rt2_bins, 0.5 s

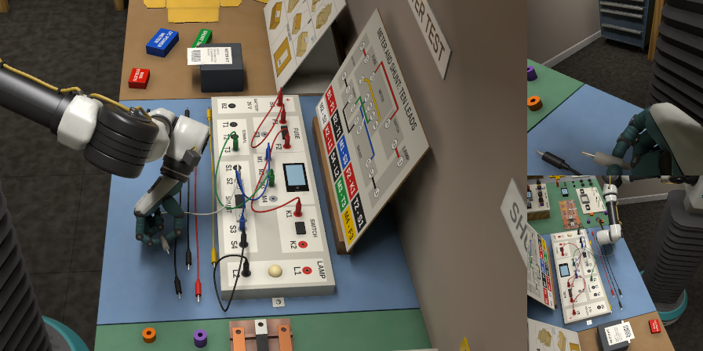R 78 -520 39, -44 -38 -81, -58 82 -7, 0, tips 17 35 105, 19 57 108, 7 44 64, -10 42 57, -22 41 52. Base. Camera -770 -922 1131, 70 17 -69, 27 -96 3

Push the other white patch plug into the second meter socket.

0 173 124 163 83 115 73 254 128 128 128 128 128 128 128 129 127 128 128 128 128 129 127 128 128 128
